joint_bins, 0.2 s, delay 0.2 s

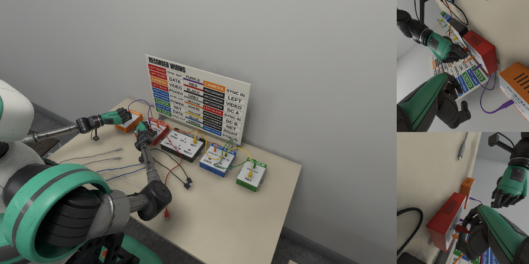R joints 42 10 -64 69 9 -18 -42, 602 98 68, 89 0 -46, -2 100 -4, 5, tips 17 32 107, 18 60 108, 6 45 63, -10 43 56, -22 42 51. L joints 12 47 -29 93 9 9 -53, 592 248 144, 99 16 -6, -16 99 1, 9, tips 18 -30 106, 18 -65 108, 6 -43 74, -10 -40 66, -21 -39 60. Torso joints 318. Base. Camera -24 -565 917, 61 36 -70, 51 -86 -1

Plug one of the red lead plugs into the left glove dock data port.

125 129 131 126 128 137 130 0 129 134 124 129 122 124 128 128 128 128 128 128 128 128 128 128 128 128 128 128 128 128 25 128 128 128 128 128 128 128 128 128 128 128 128 128 128 128 128 128 128 128
